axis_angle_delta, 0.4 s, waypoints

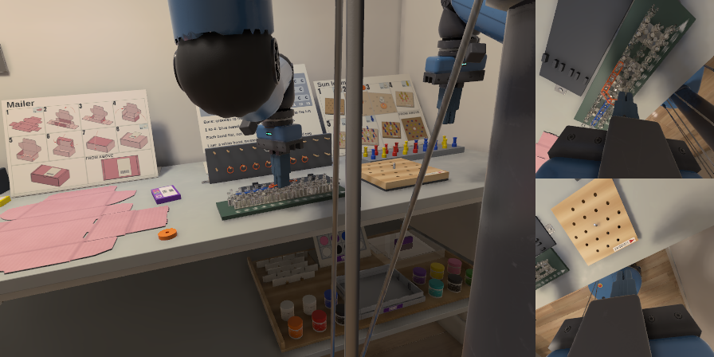R 435 -187 163, 14 0 -99, 0 -100 0, 2. L 402 172 57, 1 0 -100, -76 -65 -1, 1. Base. Camera -223 172 250, 96 5 -28, 2 -100 -8

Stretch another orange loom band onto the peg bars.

right position: 0.0 0.0 0.0; rotation: 0.39 -0.92 -0.04 0.1; gripper: 0.6
left position: -0.8 -0.2 0.0; rotation: 0.00 0.02 -1.00 28.6; gripper: 0.5
base: 0.0 0.0 0.0
